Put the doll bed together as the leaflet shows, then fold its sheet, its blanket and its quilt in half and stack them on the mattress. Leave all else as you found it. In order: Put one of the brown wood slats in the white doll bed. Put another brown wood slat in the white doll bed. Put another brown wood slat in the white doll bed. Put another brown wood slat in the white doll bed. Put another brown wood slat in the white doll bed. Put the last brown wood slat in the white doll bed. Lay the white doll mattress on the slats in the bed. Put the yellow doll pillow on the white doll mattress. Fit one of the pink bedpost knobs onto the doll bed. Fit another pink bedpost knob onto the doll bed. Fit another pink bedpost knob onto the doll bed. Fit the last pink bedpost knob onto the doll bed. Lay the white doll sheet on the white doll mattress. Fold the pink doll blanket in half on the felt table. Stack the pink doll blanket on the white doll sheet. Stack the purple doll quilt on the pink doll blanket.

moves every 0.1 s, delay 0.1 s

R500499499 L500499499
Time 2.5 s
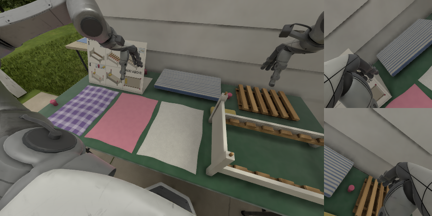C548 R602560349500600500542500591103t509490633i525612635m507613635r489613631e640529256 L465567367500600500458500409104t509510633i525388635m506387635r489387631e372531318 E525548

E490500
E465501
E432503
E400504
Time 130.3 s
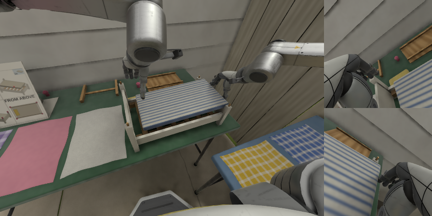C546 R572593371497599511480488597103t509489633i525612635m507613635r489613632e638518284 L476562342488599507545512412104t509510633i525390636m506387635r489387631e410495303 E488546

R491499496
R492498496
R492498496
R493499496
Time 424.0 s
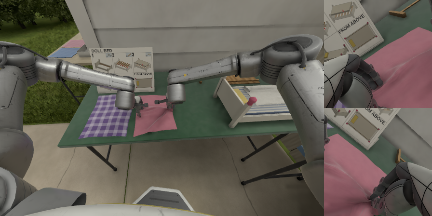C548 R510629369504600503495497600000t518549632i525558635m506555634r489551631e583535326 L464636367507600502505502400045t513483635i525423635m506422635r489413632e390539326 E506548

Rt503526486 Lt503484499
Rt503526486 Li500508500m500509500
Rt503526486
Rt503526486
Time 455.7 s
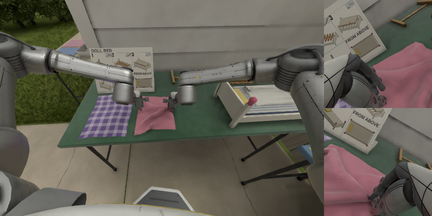C548 R511629368484599503495497600000t518549632i525558635m506555634r489551631e595539321 L467624364508600503505503400009t516462634i525437635m506437636r489436631e389531324 E506548

Rt503526486
Rt503526486
Rt503526486
Rt503526486
Rt503526486
Rt503526486
Rt503526486
Rt503526486
Rt503526486
Rt503526486
Rt503526486 Lt500501500i500499500m500499500r500499500
Rt503526486 L501500500t499504500i500495500m500495500r500496500
Rt503526486 Lt499508500i500492500m500492500r500492500
Rt503526486 L502501501t498510500i500490500m500490500r500490500
Rt503526486 L502502502t498511500i500489500m500489500r500489500
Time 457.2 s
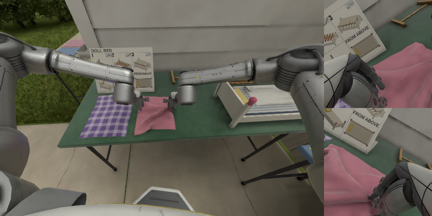C548 R511630368484599503495497600000t518549632i525558635m506555634r489551631e595539321 L467624364508600503505503400017t516466634i525433635m506433635r489432631e389532324 E506548

Rt503526486 L502503503t498511500i500489500m500489500r500490500
Rt503526486 L503503503t498511500i500489500m500489500r500490500
Rt503526486 L503503503t498510500i500490500m500490500r500490500
Rt503526486 L502503503t498510500i500490500m500490500r500489500e504501503
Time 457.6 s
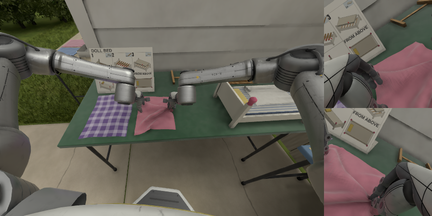C548 R511630368484599503495497600000t518549632i525558635m506555634r489551631e595539321 L468626366508600503505503400046t514480634i525418635m506418636r489418631e390533325 E506548

Rt503526486 L502503502i500493500e504501503
Rt503526486 L502503502500500499500e505503503
Rt503526486 L502504502e502505502
Rt503526486 L502505501e504506503
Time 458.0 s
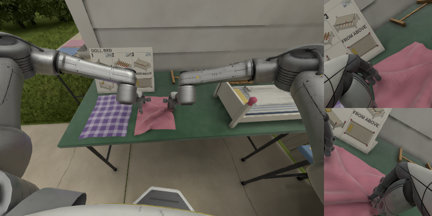C548 R511629368484599503495497600000t518549632i525558635m506555634r489551631e595539321 L468628368508600503505503400065t512489634i525409635m506409636r489408631e392533326 E506548

Rt503526486 L502505501
Rt503526486 L501505501
Rt503526486 L501505500
Rt503526486 L501506500
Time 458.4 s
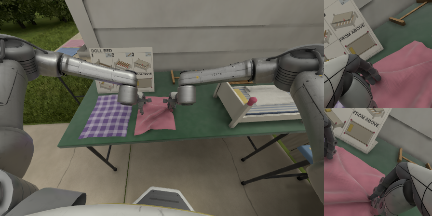C548 R511630368484599503495497600000t518549632i525558635m506555634r489551631e595539321 L469630368509600503505503400065t512490634i525408635m506408635r489407631e393535327 E506548

Rt503526486 L501506500
Rt503526486 L501506499
Rt503526486 L501505499
Rt503526486 L500504500
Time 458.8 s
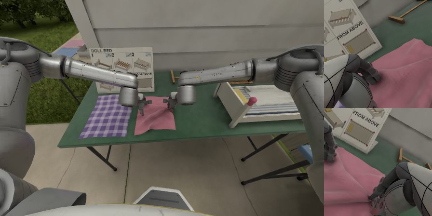C548 R511630368484599503495497600000t518549632i525558635m506555634r489551631e595539321 L469634369509600503505503400065t512490634i525408635m506408635r489407631e393537328 E506548

Rt503526486 L500503500
Rt503526486 L501503499
Rt503526486 L501503499
Rt503526486 L500502499
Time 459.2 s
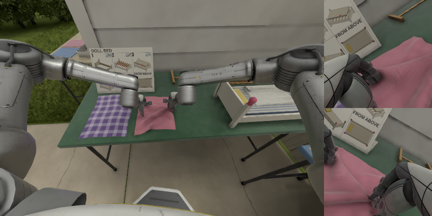C548 R511630368484599503495497600000t518549632i525558635m506555634r489551631e595539321 L469636369509600503505503400065t512490634i525408635m506408635r489407631e394539328 E506548

Rt503526486 L500502498
Rt503526486 L500502498
Rt503526486 L500502499t500501500
Rt503526486 L501503499
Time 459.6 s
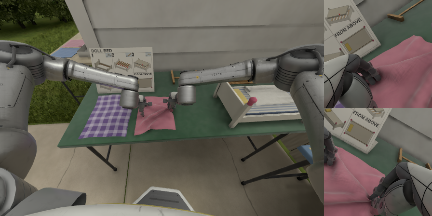C548 R511630368484599503495497600000t518549632i525558635m506555634r489551631e595539321 L469636369509600503505503400065t512489634i525408635m506408635r489407631e394539328 E506548

Rt503526486
Rt503526486 L500503499501500500500
Rt503526486 Lt500502500m500499500
Rt503526486
Rt503526486 Lt500500499i500501500m500501500r500501500
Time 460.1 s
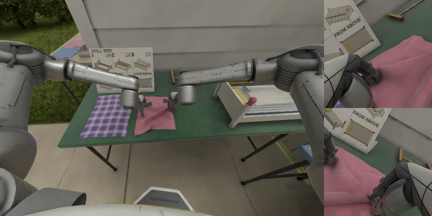C548 R511630369484599503495497600000t518549632i525558635m506555634r489551631e595539322 L469637369509600503505502400066t512490634i525408635m506408635r489407631e394539329 E506548

Rt503526486 Lt501496500i500505500m500505500r500505500
Rt503526486 Lt501492500i500508500m500508500r500508500
Rt503526486 Lt502489501i500510500m500512500r500510500
Rt503526486 Lt502487501i500510500m500512500r500510500
Rt503526486 Lt500499500i500510500m500512500r500510500
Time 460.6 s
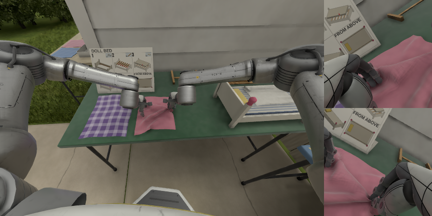C548 R511630369484599503495496600000t518549632i525558635m506555634r489551631e595539322 L469637369509600503505502400055t512488634i525418635m506417636r489417631e394540329 E506548

Rt503526486 Li500505500m500505500r500505500
Rt503526486 Li500505500m500506500r500505500
Rt503526486 Lt501486499i499506499m500504499r500506500
Rt503526486 Lt503469495i498514496m500508497
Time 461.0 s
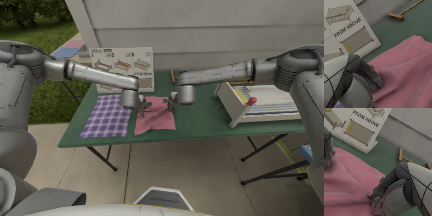C548 R511630369484599503495497600000t518549632i525558635m506555634r489551631e595539321 L469637370508600503505503400048t512490634i525427635m506425636r489426631e394539328 E506548

Rt503526486 Lt505454488i498520492m500513495r500504500
Rt503526486 Lt504457487i498518493m500512496r500504500
Rt503526486 L501500499t501479492i499513496m500511498r500507500
Rt503526486 Lt499490497i499510498m500506500r500508500
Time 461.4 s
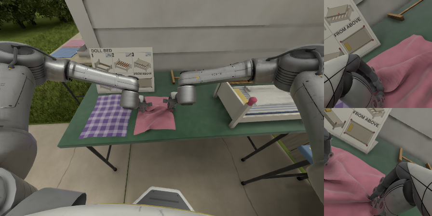C548 R511630368484599503495497600000t518549632i525558635m506555634r489551631e595539321 L469637369508600504505503400000t518456628i523442631m506438631r489432631e394540328 E506548

Rt503526486 Lt499495499i500508499m500504501r500509500
Rt503526486 Lt498499501i500506500m500503501r500509500
Rt503526486 Lt498502502i500504501m500503501r500507500
Rt503526486 Lt498504502i500502501m500503501r500504498
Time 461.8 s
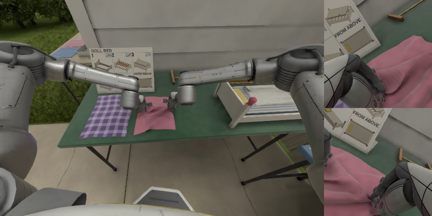C548 R511630368484599503495497600000t518549632i525558635m506555634r489551631e595539321 L469637370508600504505504400000t517459631i524444633m506441633r489439633e394540328 E506548

Rt503526486 Lt499503502r500505498
Rt503526486 Lt499503501m500502500
Rt503526486 Lt499503501i500500501m500502501r501500500
Rt503526486 Lr500499500
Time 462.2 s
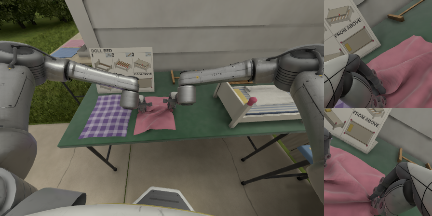C548 R511630368484599503495497600000t518549632i525558635m506555634r489551631e595539321 L469637369508600504505504400003t516463633i524446634m506442634r489444631e394540328 E506548

Rt503526486 Lt499502501
Rt503526486 Lm500502500
Rt503526486
Rt503526486 Lm500503500
Rt503526486
Rt503526486
Rt503526486 L500501497
Rt503526486 L500498497
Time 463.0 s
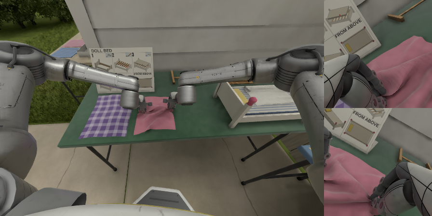C548 R511630368484599503495497600000t518549632i525558635m506555634r489551631e595539321 L469637370508600504505504400005t516465634i524446635m507443635r489443631e394540328 E506548

Rt503526486 L501496497
Rt503526486 L501493498i501501500
Rt503526486 L500492499t500497500i501491500m500491500r500493500
Rt503526486 L500492499t500501501i500487501m500488501r500490500
